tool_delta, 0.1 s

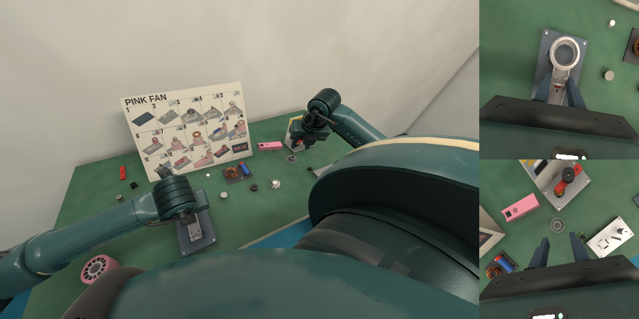R 225 393 466, 5 94 33, 99 -1 -10, 40. L -147 450 234, -15 93 34, 91 -1 41, 29. Base. Camera 501, 0 71 71, 100 0 0

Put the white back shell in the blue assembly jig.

R500500500 L499499503500500500471 B500500500
